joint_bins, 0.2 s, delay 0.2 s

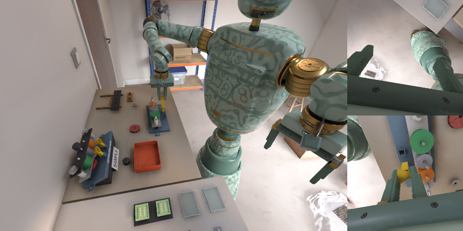R joints 111 52 -114 132 117 -90 35, 344 -209 1051, 0 -1 -100, 93 -37 0, 19. L joints 72 87 -44 130 158 -139 99, 301 380 1176, 0 0 -100, 0 -100 0, 110. Torso joints 401. Base. Camera 695 433 1528, -43 -65 -63, -84 54 2

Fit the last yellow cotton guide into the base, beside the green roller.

115 126 125 124 111 135 128 20 128 128 128 128 128 128 128 255 128 128 128 128
